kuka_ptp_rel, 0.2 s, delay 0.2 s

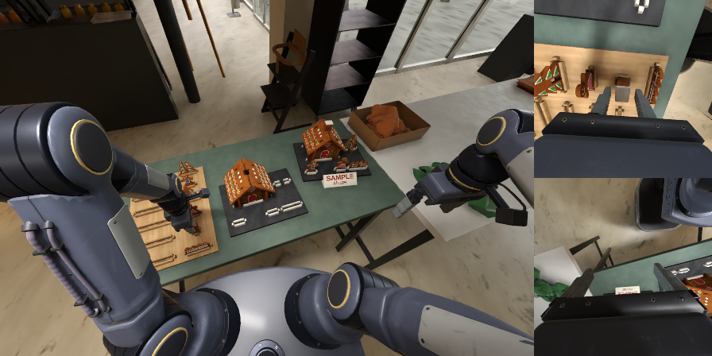R joints 23 -23 -5 114 -20 81 -26, 215 -394 1119, 0 0 -100, 0 100 0, 110. L joints -34 33 -43 126 4 27 95, 356 221 884, 0 0 -100, -98 -21 0, 43. Torso joints 533. Base. Camera 44 -9 1538, 59 -7 -81, -12 -99 0

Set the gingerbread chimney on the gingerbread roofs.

L: PTP_REL {A1 0.39, A2 0.01, A3 0.18, A4 0.33, A5 0.13, A6 -0.84, A7 -0.28}
L: GRIP(2.6)
